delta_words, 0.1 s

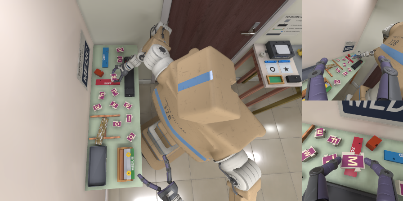R -199 1166 576, -68 71 -18, -25 0 97, 55, tips 0 -36 146, 0 36 146. L 60 822 -40, -58 7 81, 72 -42 55, 126, tips 0 75 146, 0 -74 147. Base. Camera 1258, 6 95 32, 100 -7 0

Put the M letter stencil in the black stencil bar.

R right 5 up 2 near 8 ccw 10 close 14t500515497i500479495 L right 0 tipaway 0 B500500500
